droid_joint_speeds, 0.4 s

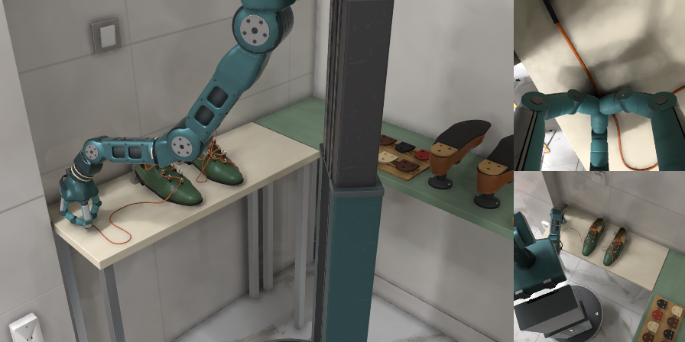R joints 21 27 56 16 -45 155, 559 -164 2, 0 0 -100, -100 7 0, 0, tips 0 -7 138, 7 4 137, -6 4 138. Torso joints 757. Base. Camera 148 1215 934, -4 -87 -49, -100 5 -1

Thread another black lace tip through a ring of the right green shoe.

[-0.08, -0.46, 0.77, -0.13, -0.28, 0.20, 1.00, 0.000, 0.000, 0.000, 0.000, 0.000, 0.000, 0.000, 0.000, 0.000, 0.000, 0.000, 0.000, 0.000]
